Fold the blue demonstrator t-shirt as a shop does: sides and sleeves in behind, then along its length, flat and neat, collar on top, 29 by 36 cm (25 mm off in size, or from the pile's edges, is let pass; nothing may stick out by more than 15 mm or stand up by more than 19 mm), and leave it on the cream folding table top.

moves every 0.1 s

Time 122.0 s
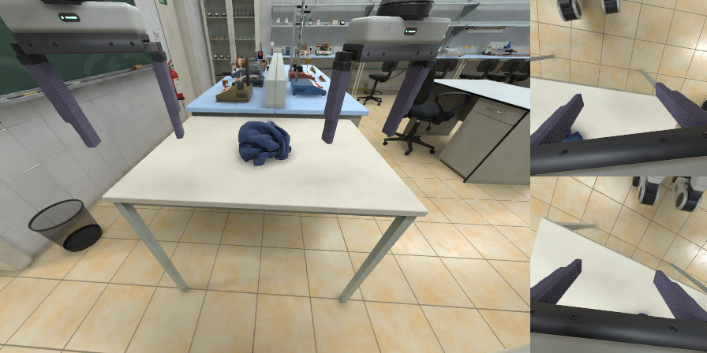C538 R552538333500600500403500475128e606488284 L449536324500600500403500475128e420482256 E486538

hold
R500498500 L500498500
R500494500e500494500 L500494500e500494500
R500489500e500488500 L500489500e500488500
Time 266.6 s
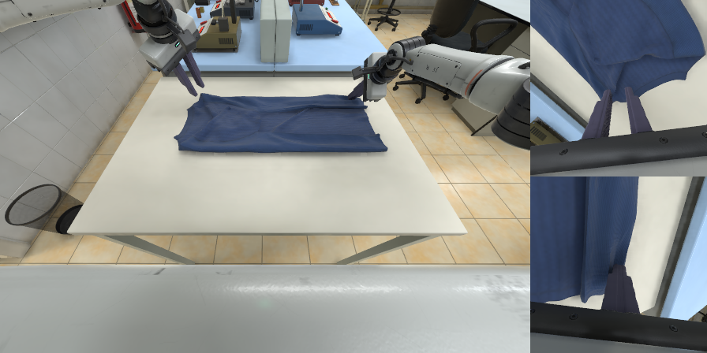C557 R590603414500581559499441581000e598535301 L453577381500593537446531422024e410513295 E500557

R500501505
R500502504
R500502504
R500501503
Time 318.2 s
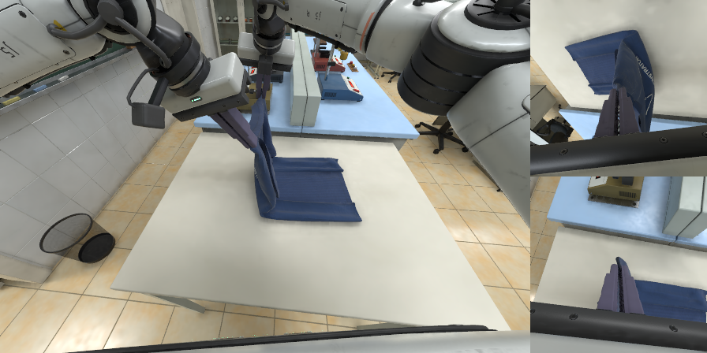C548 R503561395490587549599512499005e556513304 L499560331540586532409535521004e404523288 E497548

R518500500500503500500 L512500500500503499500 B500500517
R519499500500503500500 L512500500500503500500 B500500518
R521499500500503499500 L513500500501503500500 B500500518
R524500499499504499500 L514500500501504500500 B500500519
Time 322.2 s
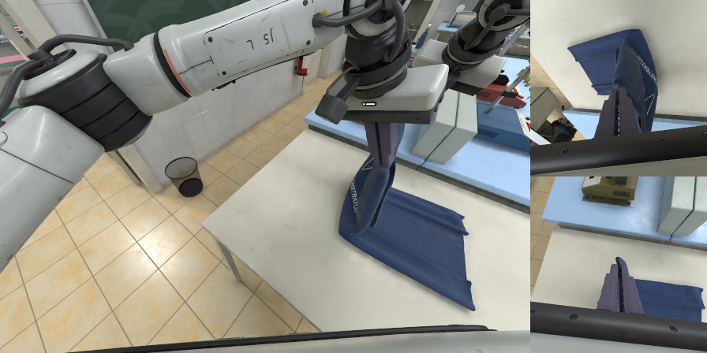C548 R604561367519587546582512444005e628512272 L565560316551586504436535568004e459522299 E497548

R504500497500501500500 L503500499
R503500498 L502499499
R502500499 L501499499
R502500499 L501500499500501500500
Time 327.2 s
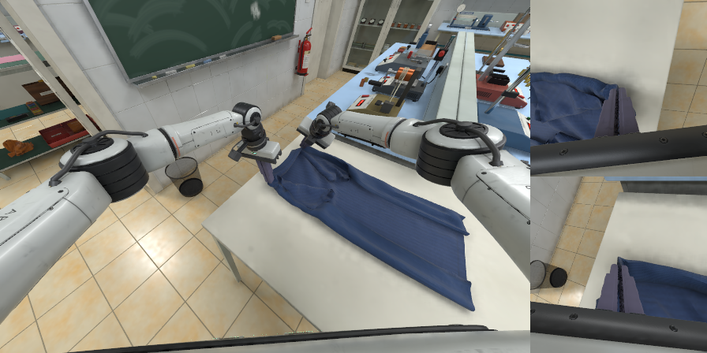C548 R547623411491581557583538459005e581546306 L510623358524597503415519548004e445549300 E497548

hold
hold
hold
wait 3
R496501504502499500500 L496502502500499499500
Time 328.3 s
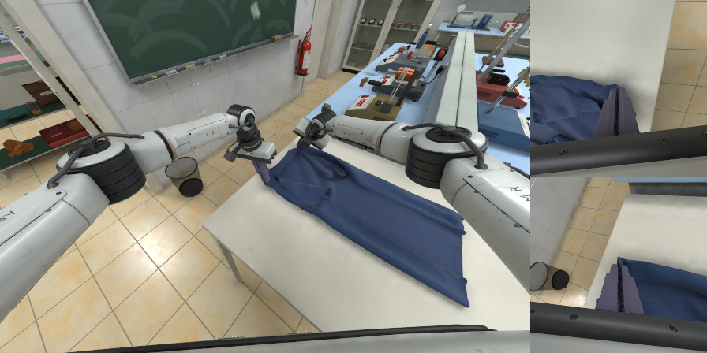C548 R544625414491579561584539462005e577548306 L506625360525597504414521547004e443550299 E497548

R494506506504499500500 L493506505501498499500
R494506506504499500500 L494507504
R495506505503499500500 L494507503
R498505503 L496505501
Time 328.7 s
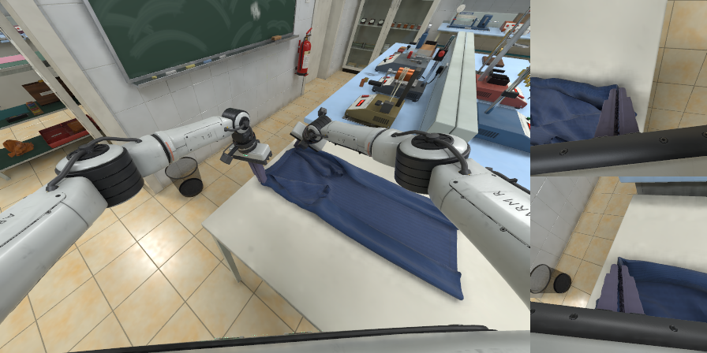C548 R542627416490575565584541466005e574551306 L503628362526596505414521546004e441552299 E497548

L499502501501499500500
hold
hold
L499500500
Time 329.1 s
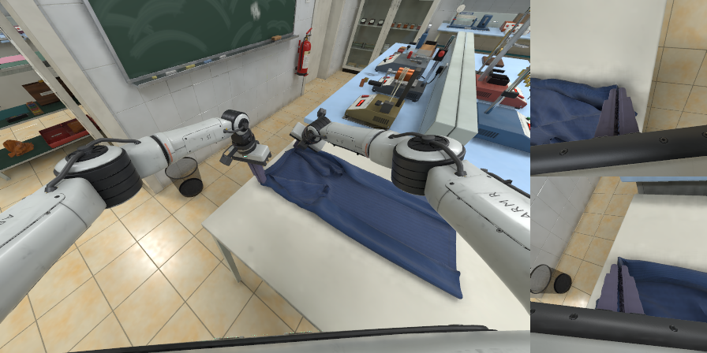C548 R541628417490575565584541466005e573552306 L503629363526596506413521546004e441552299 E497548

hold
R499500501500500500510 L499500501499500500510
R496499502500500500507 L497500502499500500508
R494499503500499500518 L495500502500500500520
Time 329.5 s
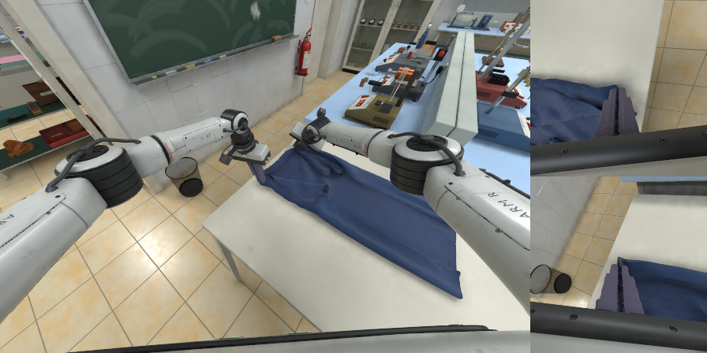C548 R541628417490575565584541466005e572552306 L502629363526596505414521546004e441552299 E497548

R495498503 L494501503
R497498501
R499499501 L499500500
L500499500
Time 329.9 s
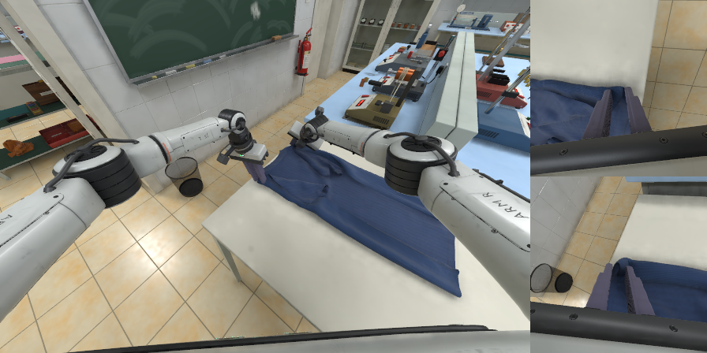C548 R539627418489575565585541466023e570552306 L500629364526596506414521546024e440552299 E497548

hold
R498500501501500501500 L499500501
R497500502502499501500 L496500503501499501500
R496500503503499501500 L492499504502498502500
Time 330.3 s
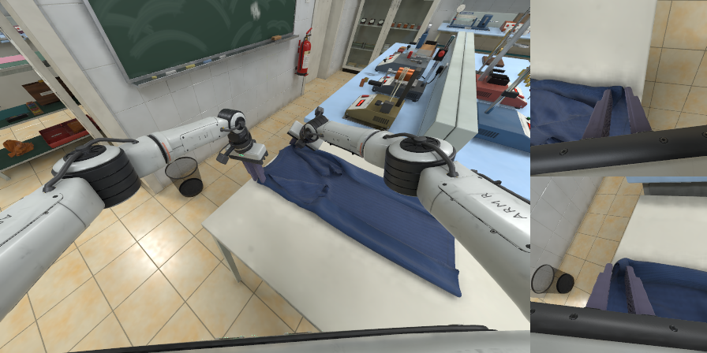C548 R539627418488574566585542467023e570553306 L500629364526596506413520545024e440552299 E497548

R494500504503499501500 L491499505502498502500
R493500505503498501500 L491499505502498502500
R494499505503498501500 L492499505502498502500
R497496502501499501503 L495495503502497501503
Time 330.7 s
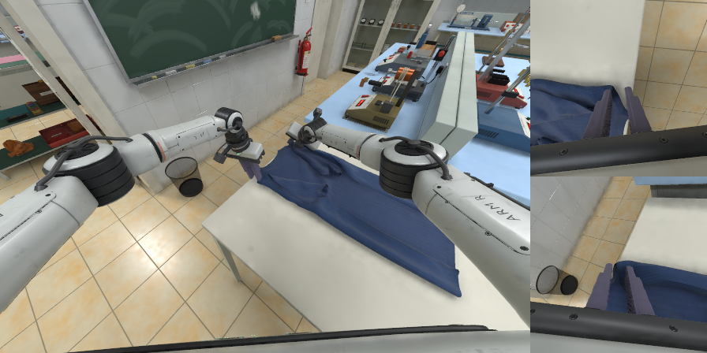C548 R536627420486571569585545471023e568554306 L496628366522597510411516543024e438551299 E497548

R501490498499500500500 L500489500500497501500
R504484495497501500505 L503483499499497501504
R505481493496502500500 L506479499499497500500
R506479492496502500500 L506477498499496500503
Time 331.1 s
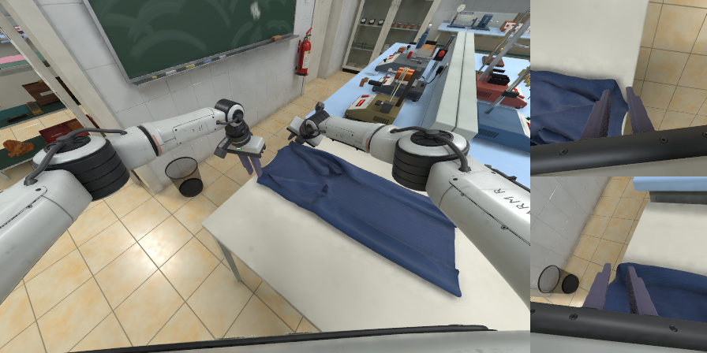C548 R537621418486573567584544469028e573548307 L496621366521597511409515539028e437547300 E497548

R506477491496501500500 L506475498499496500500
R507475490496501500504 L508473497499497501500
R507473489496501500500 L509471497499497501500
R506478491497501500500 L507478498
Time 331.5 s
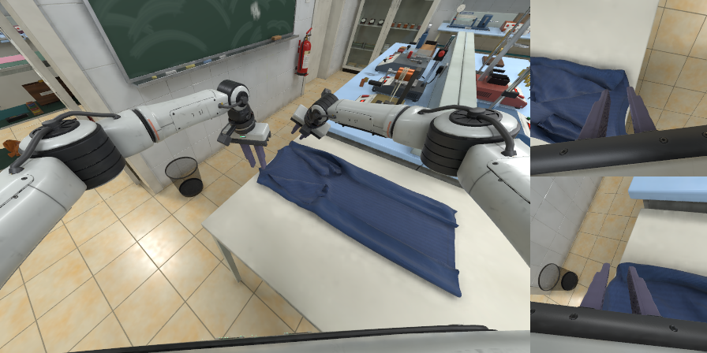C548 R540610414488577563584542465032e582539307 L500610365520597511407515533031e438541300 E497548

R503490496498501500500 L503490499500499500500
L501498500500499500503
hold
R500500500
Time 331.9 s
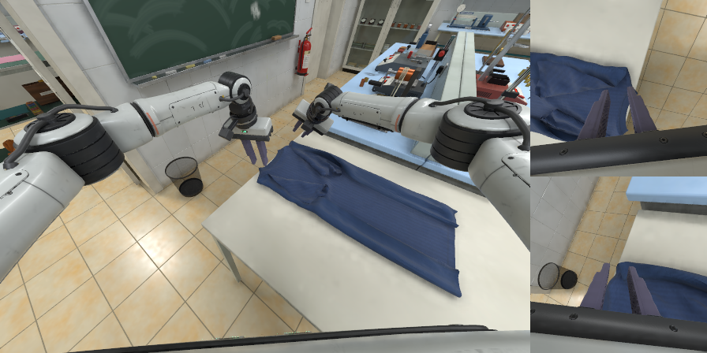C548 R541607413488578561583541463032e583538306 L501607365519597511406515532034e439540300 E497548

hold
hold
R503499493497496497500 L496498496501501498500
R506499486495492494503 L492494492502501496500
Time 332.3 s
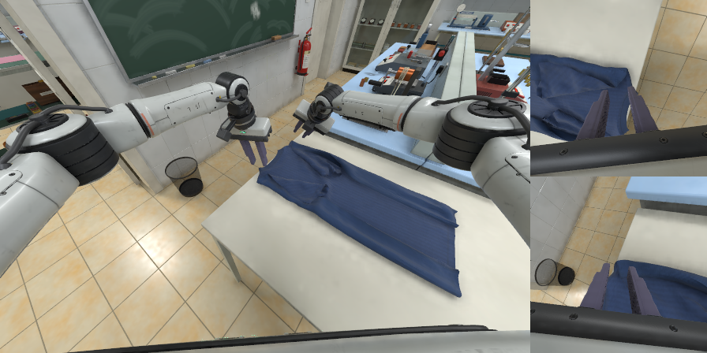C548 R542607411488580559586538465032e583537306 L500606364521597512407516533034e436540300 E497548

R507499483494490493500 L490492490502500496500
R507500482493490493500 L491493490502501496500
R508501483493490493500 L491493490502501496500
R508500483493490493500 L491493490501501496500
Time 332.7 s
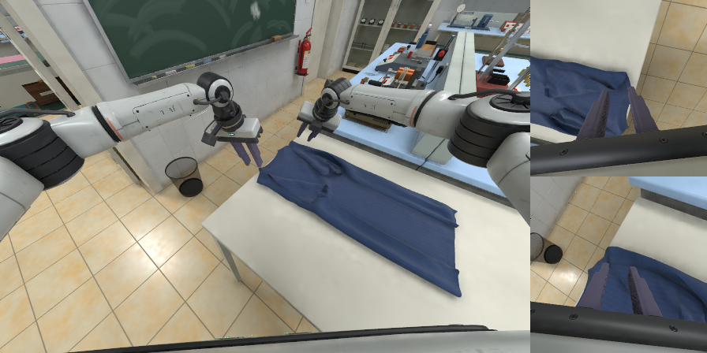C548 R545607403489587549594525476035e587535305 L496603359527595515408521534034e424540298 E497548

R508500483493490493500e503492499 L491493490501501496500
R508500484494490493500 L491493490502501495500
R507500484494491493503 L491493490502501495500
R507500484493491493500 L491493490501501496500
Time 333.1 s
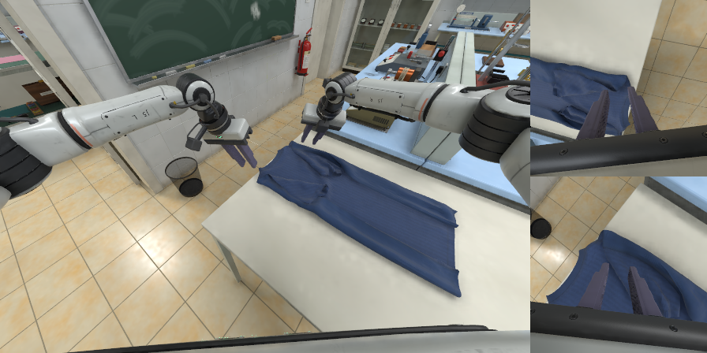C548 R548607396492592539599513489035e589532305 L492600355534592518410526536034e414540294 E497548

R508501484493491493500 L491494490501501496500
R509501484493490493500 L491494490502501496500
R509500484493490493500 L491493490502501496500
R508500485494491493500 L491492490502501496500
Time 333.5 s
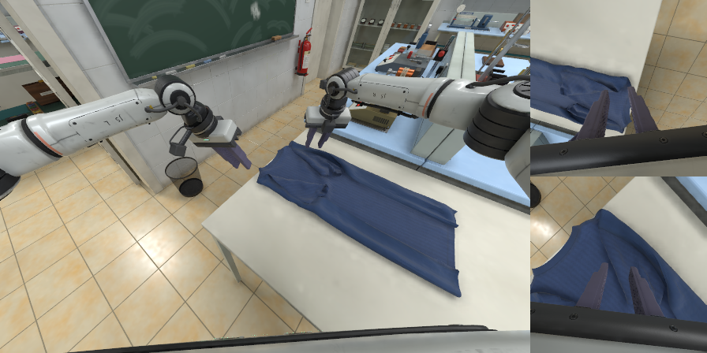C548 R552607389497596529600502503038e590530305 L488597351540590520413530538034e405541289 E497548

R507503486494490494500 L491493490502501496500
R507506487493489496503 L491493490501501496500
R507508487493488496500 L491493491501501496500
R507509487494488496504 L491493490502501496500
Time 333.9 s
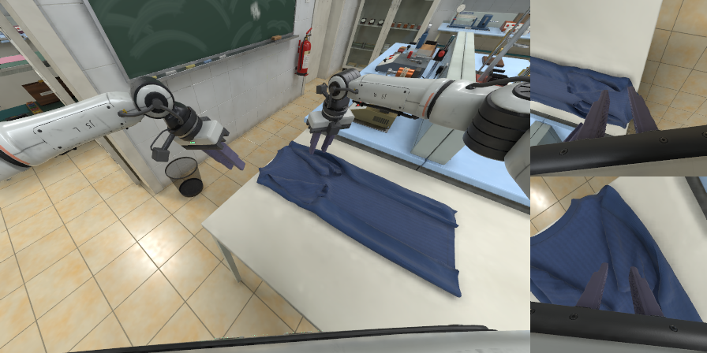C548 R555610383500598520598496520042e590531305 L484593346545586522415534540034e397542283 E497548

R507510487494488496500 L491493490502501496500
R507511487493488496500 L491493490502500496500
R507512488493488496500 L491493490502501496500
R507512488494489496500 L491493491501501496500
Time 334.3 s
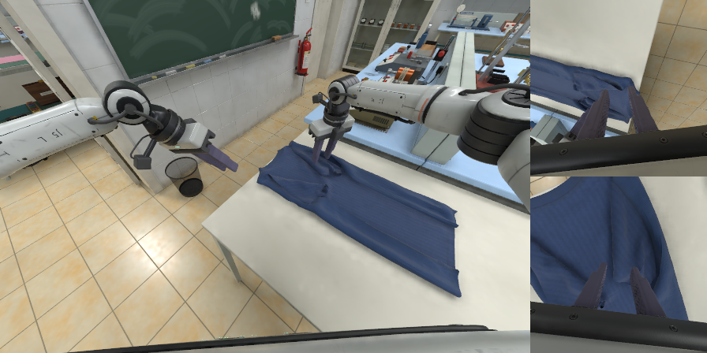C548 R558614378503599511593493537042e589533305 L480591342550583525417537542034e390542277 E497548

R507512488494489495500 L495496494
R506511489494489496503
R504507494496493498500 L500500500500500500500
L500500500
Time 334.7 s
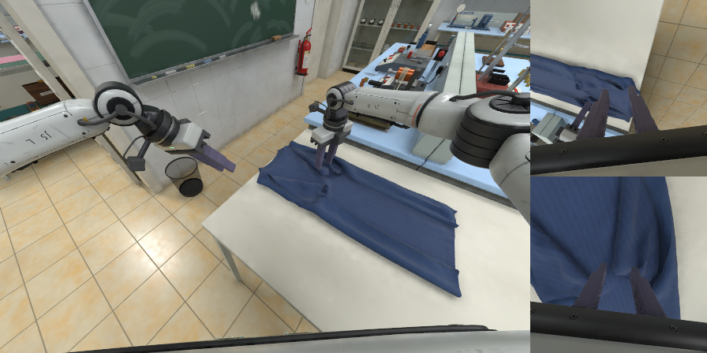C548 R561618374507600504586492550044e588535305 L479590341552582525418539543034e388543274 E497548

R500500500
hold
R500500500
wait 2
R500506499500500500496
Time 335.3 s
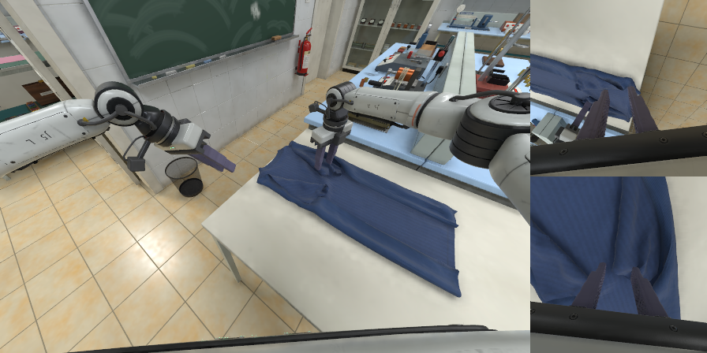C548 R561618374507600504586492550045e588535305 L479590341552582525418539543034e388543275 E497548

R500513498500500500494
R501516498
R501515498
R500513498
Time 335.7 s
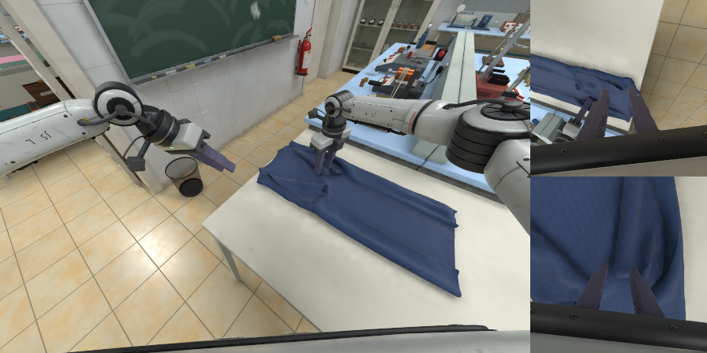C548 R561624373507600504586492550039e588538305 L479590341552582525418539543034e388543275 E497548

R500511499500500500497
R500509499
R500507499
R500505500
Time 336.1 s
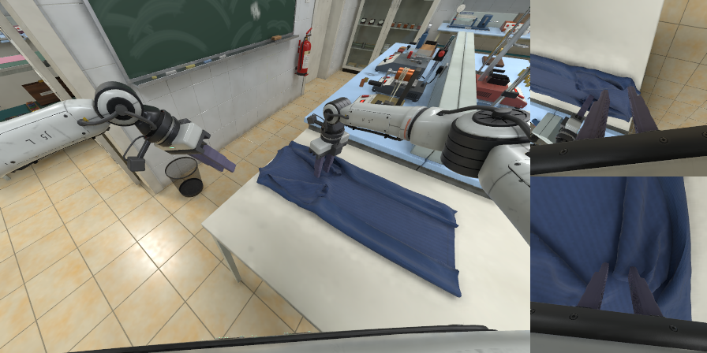C548 R561628373507600504586492550036e588540305 L479590341552582525418539543034e388543275 E497548

R500503501501500500495
R501502501
R502500501500500500495
R503500501
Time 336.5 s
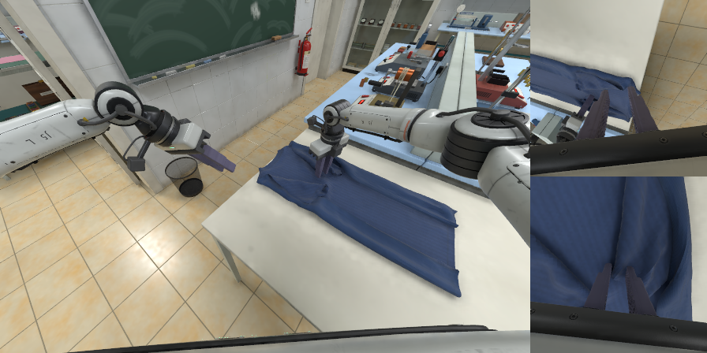C548 R562629373507600504586491550026e588540305 L479590341552582525418539543034e388543275 E497548

R502500501500500500495
R503500502
R503500502500500500493
R503500501
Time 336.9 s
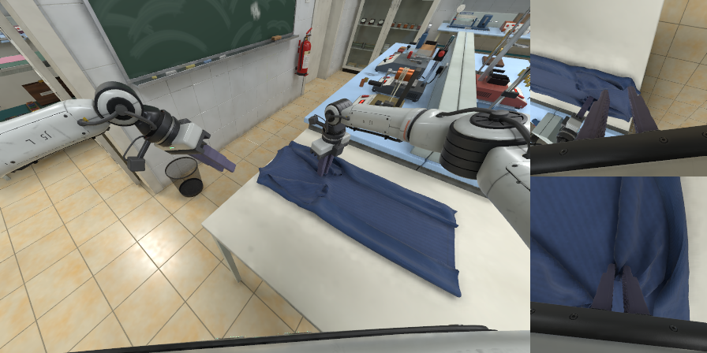C548 R563629374507600504586492550014e588541305 L479590341552582525418539543034e388543275 E497548

R502500501500500500495
R503499502
R502500502500500500495
R502500502
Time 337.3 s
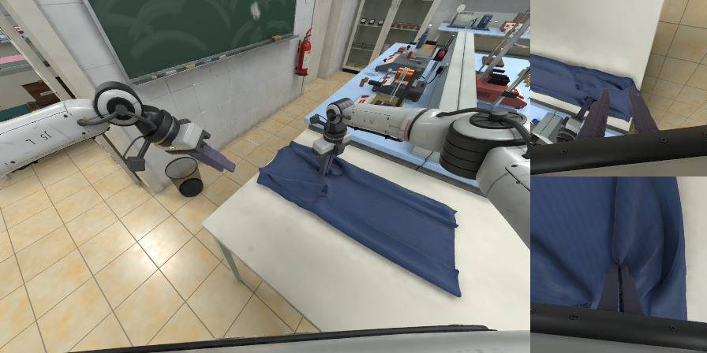C548 R564629374507600504586492550004e587541305 L479590341552582525418539543034e388543275 E497548

R502500501
hold
hold
hold
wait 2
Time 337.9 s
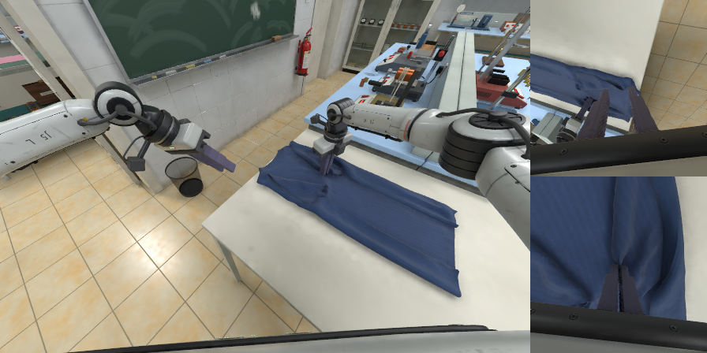C548 R564629375507600504586492550004e587541305 L479590341552582525418539543034e388543275 E497548

R499495500500501500500
R497489500500503500500
R495487500500503500500
R495488500500503500500
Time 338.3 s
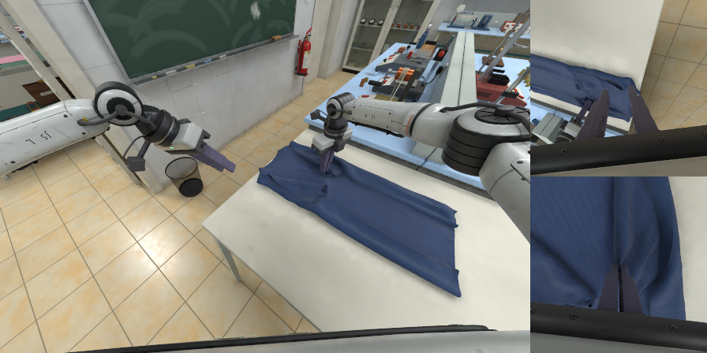C548 R563625375507600504588491547004e588539305 L479590341552582525418539543034e388543275 E497548

R494489499500503500500
R494490499500503500500
R492493498500505500500
R489495498499508500500
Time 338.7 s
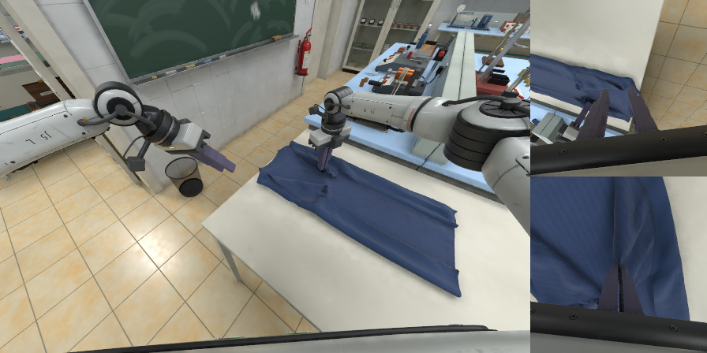C548 R560621374508600504591492541004e587537306 L479590341552582525418539543034e388543275 E497548

R488497497499509500500
R487497497500508500500
R487497496500508499500
R486497496500509500500
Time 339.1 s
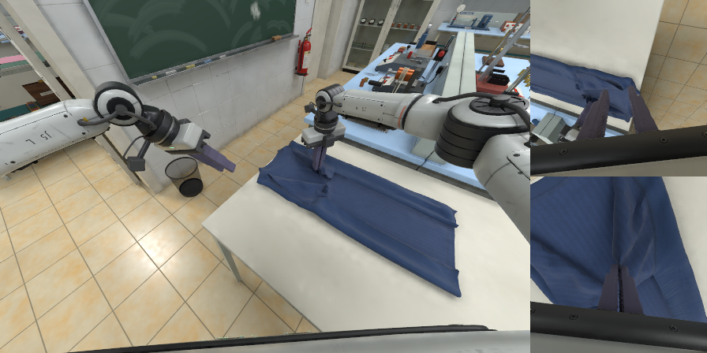C548 R554620372509600502595491529004e583536306 L479590341552582525418539543034e388543275 E497548

R486498496500509500500
R487498496500508500500
R489500495500507500500
R489502495500507500500
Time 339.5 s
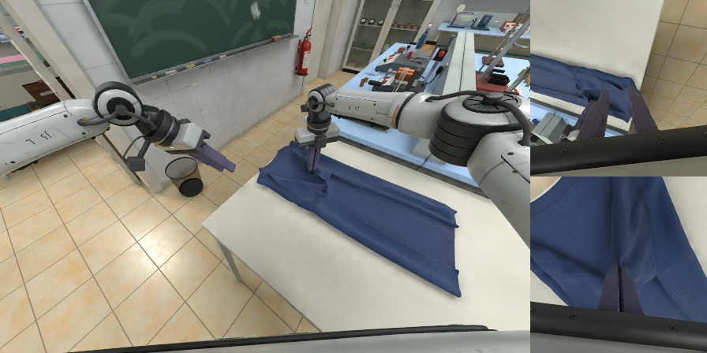C548 R549619371509600501598491518004e581535307 L479590341552582525418539543034e388543275 E497548

R489503495500507500500
R490503494500507500500
R490504494500507500500
R490505494500507500500
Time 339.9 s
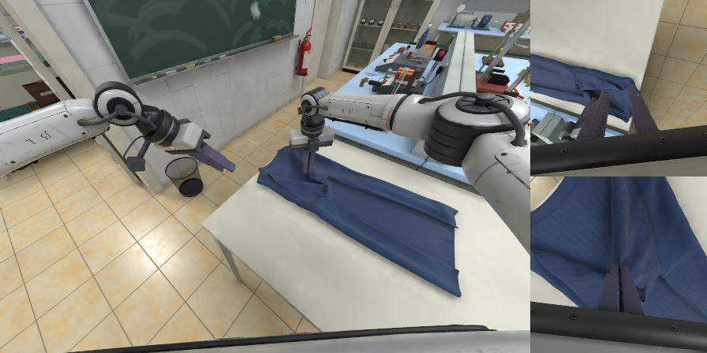C548 R544621368509600500599491506004e579536307 L479590341552582525418539543034e388543275 E497548

R490505494500507500500
R491505494500506500500
R494503496500504500500
hold
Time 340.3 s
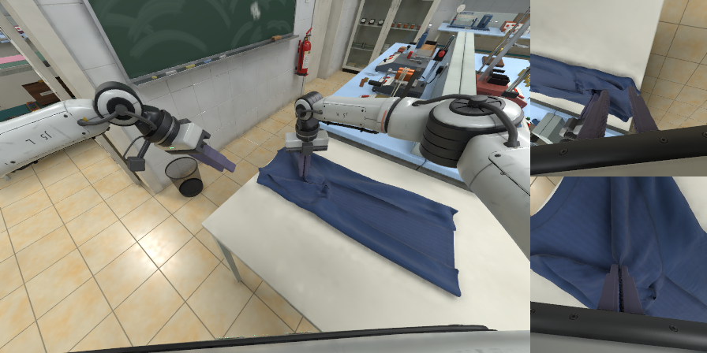C548 R541623366509600500600491499004e578536307 L479590341552582525418539543034e388543275 E497548

hold
hold
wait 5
R497505500500501503500
R495509501500503505500
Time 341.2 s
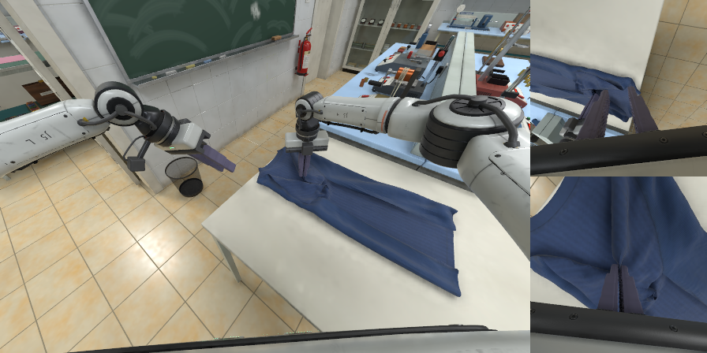C548 R540623366507600500600493498004e578537307 L479590341552582525418539543034e388543275 E497548

R494510501501504506500
R492507500501503506510
R492504500
R492500501500501501524
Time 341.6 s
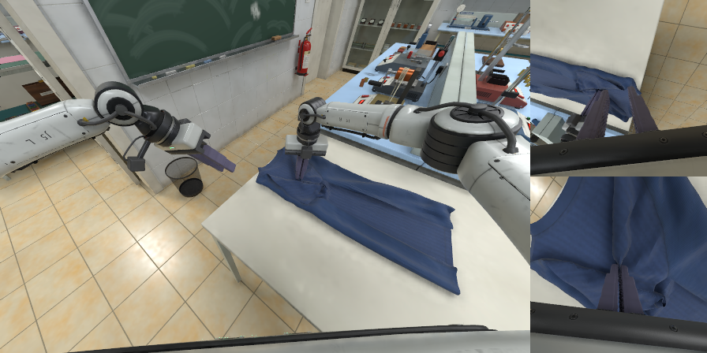C548 R538627366500600500600500494011e579539307 L479590341552582525418539543034e388543275 E497548

R492499501
R494499500
R497499500
R499499500
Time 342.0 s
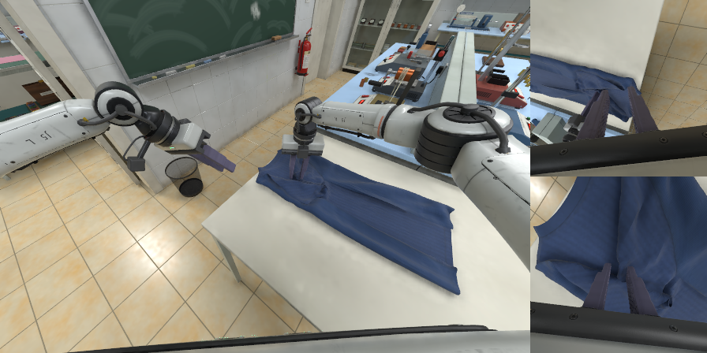C548 R535626366500600500600500493028e578539307 L479590341552582525418539543034e388543275 E497548

R497499501
R494500501
R491500501
R491499501
